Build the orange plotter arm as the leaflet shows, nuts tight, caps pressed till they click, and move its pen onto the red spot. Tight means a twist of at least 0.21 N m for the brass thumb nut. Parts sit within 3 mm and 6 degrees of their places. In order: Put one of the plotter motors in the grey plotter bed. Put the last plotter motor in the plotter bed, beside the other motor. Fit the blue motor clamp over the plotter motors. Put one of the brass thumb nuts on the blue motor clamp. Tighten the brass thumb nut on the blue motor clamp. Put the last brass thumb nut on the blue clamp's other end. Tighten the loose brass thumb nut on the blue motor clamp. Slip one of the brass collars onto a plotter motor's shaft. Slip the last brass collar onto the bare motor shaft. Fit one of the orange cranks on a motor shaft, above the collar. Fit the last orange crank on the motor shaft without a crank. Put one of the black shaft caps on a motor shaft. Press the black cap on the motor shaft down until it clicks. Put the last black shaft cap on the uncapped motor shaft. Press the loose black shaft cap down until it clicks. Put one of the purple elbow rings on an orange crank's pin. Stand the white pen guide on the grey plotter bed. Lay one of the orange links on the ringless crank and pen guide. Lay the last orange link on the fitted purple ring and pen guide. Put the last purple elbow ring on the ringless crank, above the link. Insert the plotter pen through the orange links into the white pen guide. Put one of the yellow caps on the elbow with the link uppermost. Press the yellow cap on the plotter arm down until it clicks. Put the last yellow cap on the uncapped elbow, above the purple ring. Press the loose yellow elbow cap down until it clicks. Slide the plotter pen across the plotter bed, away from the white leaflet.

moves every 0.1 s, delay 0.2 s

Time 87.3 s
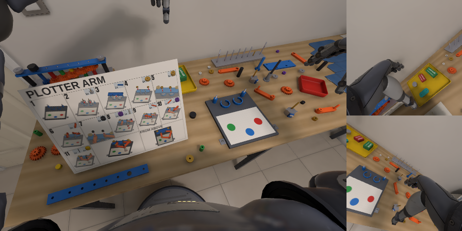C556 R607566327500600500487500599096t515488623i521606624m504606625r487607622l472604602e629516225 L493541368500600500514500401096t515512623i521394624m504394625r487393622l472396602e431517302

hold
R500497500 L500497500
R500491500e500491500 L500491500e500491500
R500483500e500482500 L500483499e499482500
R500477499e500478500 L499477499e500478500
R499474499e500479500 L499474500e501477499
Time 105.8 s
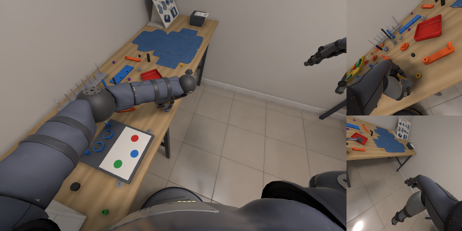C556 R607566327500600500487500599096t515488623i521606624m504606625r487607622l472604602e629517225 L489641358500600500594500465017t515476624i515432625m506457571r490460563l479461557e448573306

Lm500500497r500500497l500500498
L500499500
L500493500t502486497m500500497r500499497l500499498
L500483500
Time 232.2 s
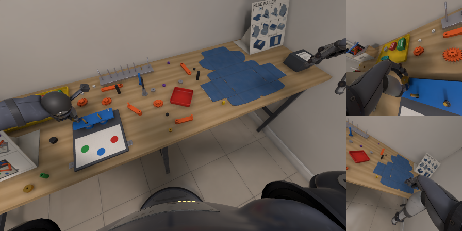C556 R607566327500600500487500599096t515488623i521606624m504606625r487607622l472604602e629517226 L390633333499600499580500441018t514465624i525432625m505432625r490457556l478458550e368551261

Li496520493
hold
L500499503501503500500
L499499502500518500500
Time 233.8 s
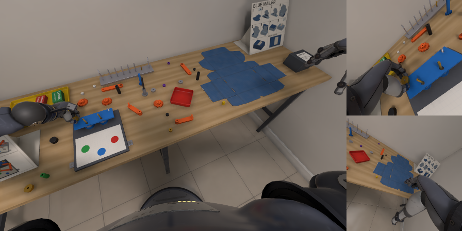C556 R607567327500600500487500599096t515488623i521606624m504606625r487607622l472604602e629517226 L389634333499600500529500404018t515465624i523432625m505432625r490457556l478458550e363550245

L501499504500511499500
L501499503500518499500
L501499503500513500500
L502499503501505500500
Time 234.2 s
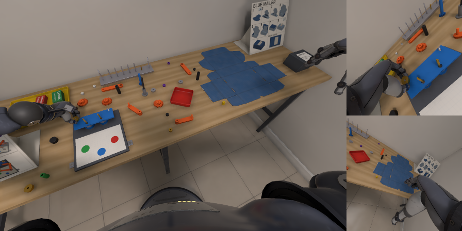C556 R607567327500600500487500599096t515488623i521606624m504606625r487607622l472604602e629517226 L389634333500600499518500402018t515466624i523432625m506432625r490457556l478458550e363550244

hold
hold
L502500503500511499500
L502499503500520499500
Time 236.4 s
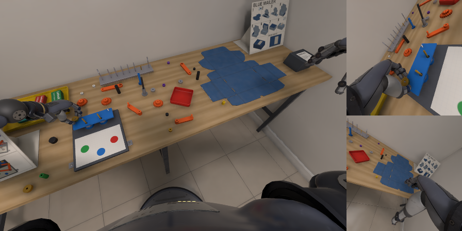C556 R607566327500600500487500599096t515488623i521606624m504606625r487607622l472604602e629517225 L389633333500600500475500403027t517472624i523429625m505431625r490457556l478458550e362549242

Lt498507500i501502500r500502507l501502506
Lt498502500r500501504l501501503
Lt499499500m501501500r500500504l500500502
Lr500500502l500500502
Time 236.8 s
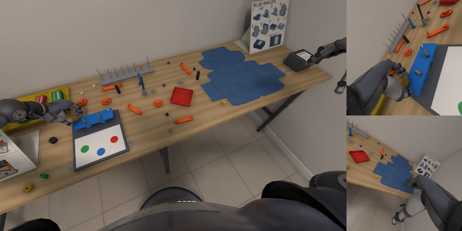C556 R607566328500600500487500599096t515488623i521606624m504606625r487607622l472604602e629517226 L389633333500600500475500403037t516480624i524428625m506428625r490459561l478460555e362549242

Lr500500502
L500500500500498500500r500500502
R501500499 L501500500499489500500l500500502
L501500500499480500500r500501501
L501500500500476500500
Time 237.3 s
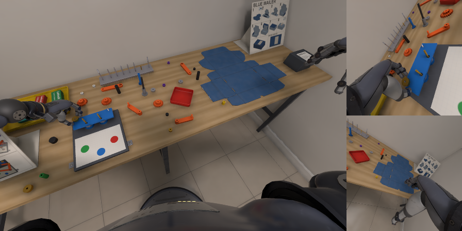C556 R607566328500600500487500599096t515488623i521606624m504606625r487607622l472604602e629517226 L389633333500600500476500403035t515479624i524428625m506428625r490459564l478461558e362549242

L500500500500471500500l501500501
L500500501500465500500
L500500501501461500500
L500500501501459500500
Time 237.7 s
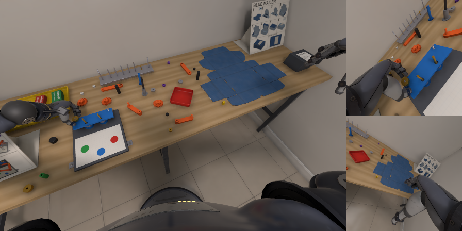C556 R607566327500600500487500599096t515488623i521606624m504606625r487607622l472604602e629517226 L389633333500600499513499401035t515479624i524428625m506428625r490460566l478461559e362550243

L501500501500458501500
L501500500499457501500
L500500500499457500500
L500500500499457500500
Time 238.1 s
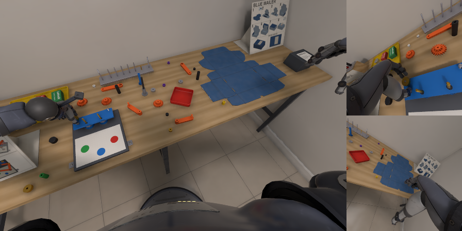C556 R607566327500600500487500599096t515488623i521606624m504606625r487607622l472604602e629517226 L389633334500600501562500421035t515479624i524428625m506428625r490460566l479461560e365553253

L501501499499457500500
L501501500499457500500
L501501501499457500500e519506529
L502500502499457500500
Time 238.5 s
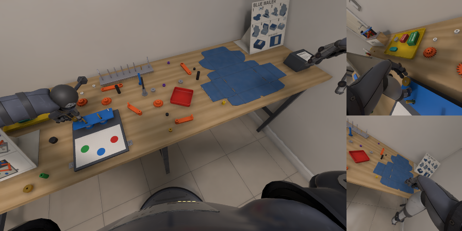C556 R607566327500600500487500599096t515488623i521606624m504606625r487607622l472604602e629517225 L389633334500600501597500476035t515479624i524428625m506428625r490460566l479461560e371556267

L503500503500465499500
L502501501500483499500
L500500500
L500499500500500500500
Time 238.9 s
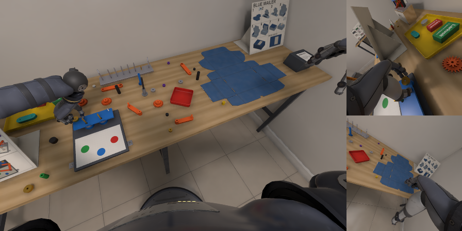C556 R607567327500600500487500599096t515488623i521606624m504606625r487607622l472604602e629517225 L389633335500600501590500544035t515479624i524428625m506428625r490460566l479461560e379559278

L500500500
hold
Lt500496501i500503501m500505500
hold
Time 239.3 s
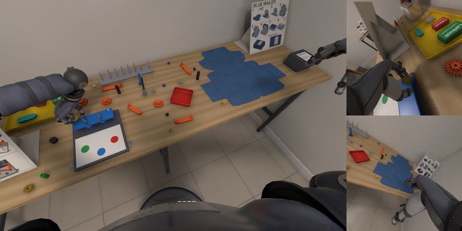C556 R607567327500600500487500599096t515488623i521606624m504606625r487607622l472604602e629517226 L390633335500600501588499547035t515479624i524428625m506428625r490460566l479461560e380560279

Lt500495500i500504500m500501500
Lt500494499i500506499
Lt500493499i500502499m500499499
Lt500495500
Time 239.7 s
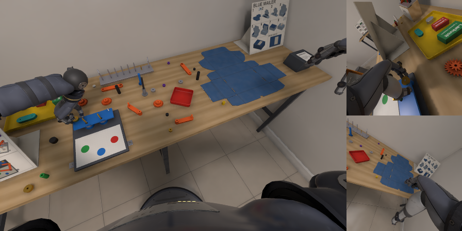C556 R607567327500600500487500599096t515488623i521606624m504606625r487607622l472604602e629517226 L389633335500600501588500547031t515476625i524431626m507430626r490460566l479461560e379560279

Li499501500
Lt500497500i499500500
Lt500496500
L500500500t500496500
Lt500496498i500503499m500503499
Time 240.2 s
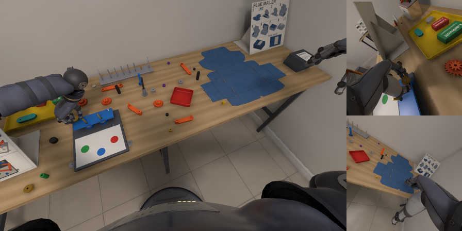C556 R607567327500600500487500599096t515488623i521606624m504606625r487607622l472604602e629517226 L390633335500600501588499547024t515468625i524430626m507429625r490460566l479461560e379560279

Lt502480492i499512497m499511497r500499498l500500498
Lt504466483i498520494m499518493r500500497
Lt505461478i497523492m499520491r500500497l501500497
Lt505462479m500519492r500500497
Lt505462479r500500497l501500498
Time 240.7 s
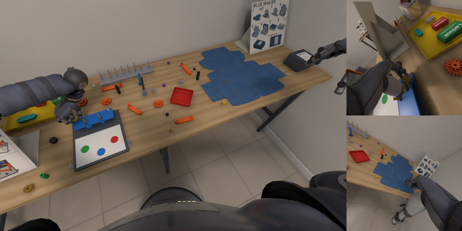C556 R607567327500600500487500599096t515488623i521606624m504606625r487607622l472604602e629517225 L390634335500600500588499547018t516465623i524432625m506431624r490460564l479461558e380560278

Lr500500497l500500498
Lr500500497l500500498
hold
Lm499519492r500499497l500499498
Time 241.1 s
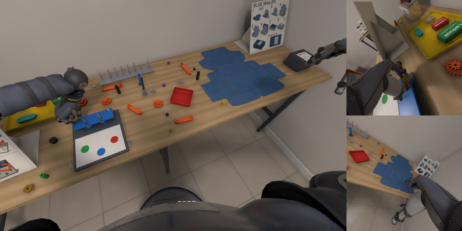C556 R607567327500600500487500599096t515488623i521606624m504606625r487607622l472604602e629517225 L390634335500600500588500547018t516465623i525432625m507431624r490460560l479460555e379560279

hold
L499499499
Lr500499499l500499498
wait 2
L499499499500517500500r499499499
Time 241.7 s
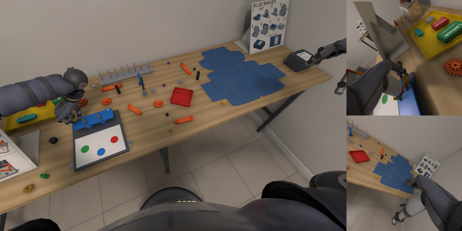C556 R607567327500600500487500599096t515488623i521606624m504606625r487607622l472604602e629517225 L390634334500600501588499547018t516465624i524433625m506432624r490459557l478459552e379560278

L499499499500535500500
R499499499 L499499499500541500500
L499499500500539500500t500461478m500516493r500499499
L500499501500524500500
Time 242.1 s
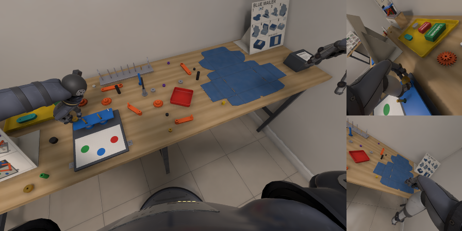C556 R607567327500600500487500599096t515488623i521606624m504606625r487607622l472604602e629517226 L389634334500600500599500515017t521465624i524432625m505434624r490458556l478459551e376558275

L500499499500509500500
Lt496463479
hold
L500499500500503500500
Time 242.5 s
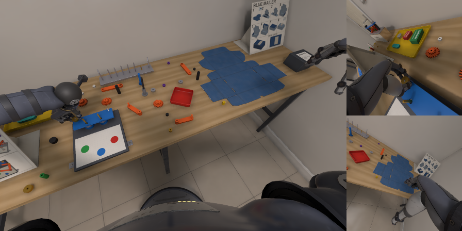C556 R607567327500600500487500599096t515488623i521606624m504606625r487607622l472604602e629517225 L390633334500600500599500486015t522464623i524434625m505433624r490457556l478459551e372556268

L500499499500517500500t494463479
L500499499501530500500
L500499499501523500500
L500499499500509500500t493463479i497519493
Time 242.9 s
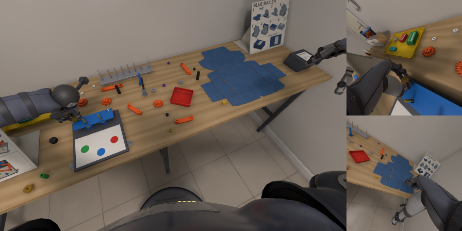C556 R607567327500600500487500599096t515488623i521606624m504606625r487607622l472604602e629517225 L390633334500600500597500475015t522464623i524434625m505433624r490457556l478459551e371556266

hold
Lt491463479
L500499499500504500500
L499499499500518499500
